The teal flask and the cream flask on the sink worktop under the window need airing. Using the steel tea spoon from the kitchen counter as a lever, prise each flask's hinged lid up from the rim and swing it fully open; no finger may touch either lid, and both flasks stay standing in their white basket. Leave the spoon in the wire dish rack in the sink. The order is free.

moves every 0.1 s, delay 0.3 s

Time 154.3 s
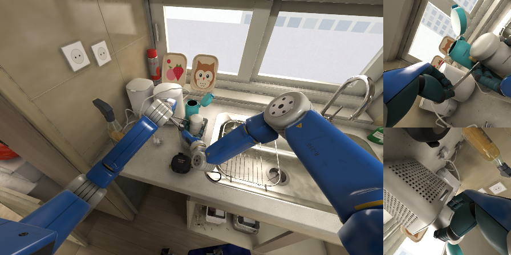C545 R505628384534503594406500534052t515509624i520577625m503577626e565560320 L474616388482591537476533409000t516461624i521448625m505448625e428609290 E500545

L500509499498500488500
L500510499498500487500
L501510499499500487500
L501509498499500488500
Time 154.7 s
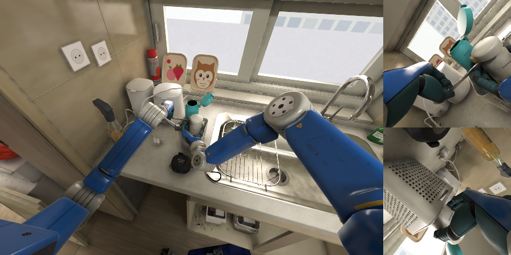C545 R505628384534503594406500534052t514509624i520577625m503577626e565560320 L474620388498594535482534408000t516461624i521448625m505448625e427612286 E500545

L501508498499500490500
L501506499499500493500
L501504499499500495500
hold
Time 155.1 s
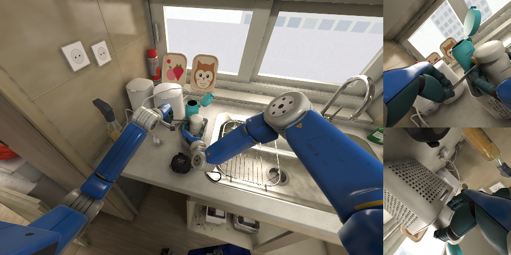C545 R505628384534503594406500534052t514509624i520577625m504577626e565560320 L474624388515593533488535407000t516461624i521448625m505448625e427615282 E500545

hold
L502501499
hold
Rt503535493i501478495m500488496 L502501498
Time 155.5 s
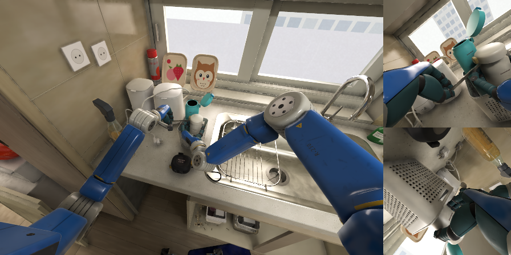C545 R505628384534503594406501534052t514509624i520577625m504577626e565560320 L475625388521592532491535407000t516461624i521448625m505448625e426616280 E500545

L502502498500500498500
L502505498500500495500
L502508499499501491500
L502510498498501489500
L502510498498500488500
L503510498498500487500
